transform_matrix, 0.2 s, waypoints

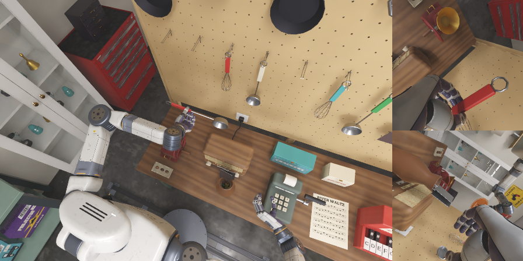R 410 -424 351, 96 24 -15, -24 97 0, 44, tips 15 17 124, 21 76 125, 4 76 125, -13 76 122, -28 79 109. L 606 53 572, 100 5 -2, 3 -19 98, 17, tips 14 -33 124, 21 -64 125, 5 -65 126, -12 -59 122, -28 -61 109. Camera 196 -269 1392, 36 26 -90, 41 -91 -10
right matrix: -0.145 -0.245 0.959 0.410 -0.038 0.970 0.242 -0.424 -0.989 -0.001 -0.149 0.351; gripper: 0.044; thumb: 0.015 0.017 0.124; index: 0.021 0.076 0.125; middle: 0.004 0.076 0.125; ring: -0.013 0.076 0.122; little: -0.028 0.079 0.109
left matrix: -0.043 0.029 0.999 0.606 0.981 -0.186 0.047 0.053 0.187 0.982 -0.021 0.572; gripper: 0.017; thumb: 0.014 -0.033 0.124; index: 0.021 -0.064 0.125; middle: 0.005 -0.065 0.126; ring: -0.012 -0.059 0.122; little: -0.028 -0.061 0.109

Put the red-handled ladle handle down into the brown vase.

right thumb: 0.015 0.017 0.125
left matrix: -0.055 0.011 0.998 0.575 0.989 0.140 0.053 0.009 -0.139 0.990 -0.019 0.558; gripper: 0.002; thumb: 0.017 -0.049 0.119; index: 0.021 -0.056 0.122; middle: 0.005 -0.056 0.122; ring: -0.012 -0.057 0.121; little: -0.027 -0.061 0.109
